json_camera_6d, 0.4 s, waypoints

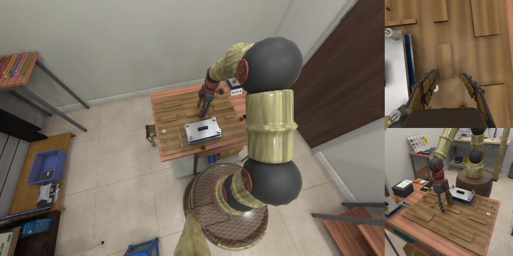R 53 -120 893, -21 50 84, -20 -86 47, 70. Camera 763, 0 -47 -88
{"arm": {"position": [0.053, -0.120, 0.893], "rotation": [-0.959, 0.069, -0.277, -0.197, -0.863, 0.466], "gripper": 0.070}}

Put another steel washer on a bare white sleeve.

{"arm": {"position": [0.086, -0.125, 0.897], "rotation": [-0.959, 0.071, -0.276, -0.196, -0.866, 0.460], "gripper": 0.070}}
